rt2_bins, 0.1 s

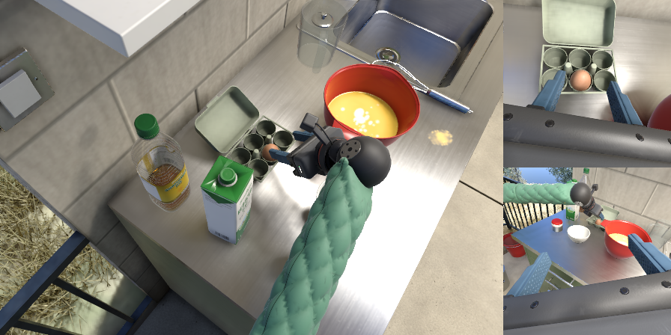R 764 -51 1207, 26 93 -26, 92 -16 36, 110. L 973 424 1012, 64 41 -65, 54 -84 0, 60. Camera 565 592 1677, 48 -11 -87, -16 -99 4

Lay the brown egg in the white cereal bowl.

0 128 128 128 128 128 128 0 131 132 119 133 122 128 122
